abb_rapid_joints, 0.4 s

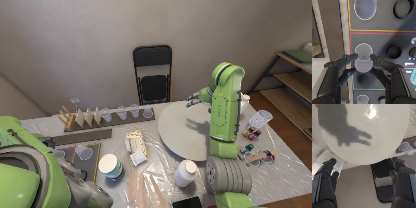R joints -3 -12 93 52 121 147 34, 553 -169 304, 34 2 -94, 0 100 2, 126, tips 18 -74 147, 18 74 147, -18 74 147, -18 -74 147. L joints 68 -2 65 45 53 -139 3, 256 627 120, 0 0 -100, -96 -30 0, 26, tips 18 21 146, 18 -22 146, -18 -23 146, -18 21 146. Torso joints 673. Base. Camera 110 13 777, 65 9 -75, 14 -99 0
T_ROB_R: MoveAbsJ [-3.3,-12.4,92.8,51.7,120.8,146.6,34.2], vmax, fine, tool0;
T_ROB_R: g_MoveTo 126.1;
T_ROB_R: Set_thumb [18.4,-73.8,146.7];
T_ROB_R: Set_index [18.4,73.7,146.7];
T_ROB_R: Set_middle [-18.4,73.7,146.7];
T_ROB_R: Set_ring [-18.4,-73.7,146.7];
T_ROB_L: MoveAbsJ [67.7,-1.6,65.2,45.0,53.4,-139.5,3.0], vmax, fine, tool0;
T_ROB_L: g_MoveTo 26.3;
T_ROB_L: Set_thumb [18.4,20.8,146.1];
T_ROB_L: Set_index [18.4,-21.5,146.0];
T_ROB_L: Set_middle [-18.4,-22.9,145.6];
T_ROB_L: Set_ring [-18.4,21.2,146.0];
Set_torso [672.9];
Set_base [0.0,0.0,0.0];

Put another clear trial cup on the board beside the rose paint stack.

T_ROB_L: MoveAbsJ [67.6,-2.1,64.4,45.7,52.7,-138.5,2.3], vmax, fine, tool0;
T_ROB_L: g_MoveTo 11.5;
T_ROB_L: Set_thumb [18.4,17.2,144.9];
T_ROB_L: Set_index [18.4,-15.5,144.2];
T_ROB_L: Set_middle [-18.4,-17.0,144.0];
T_ROB_L: Set_ring [-18.4,14.9,144.2];
Set_base [-0.1,0.2,0.0];
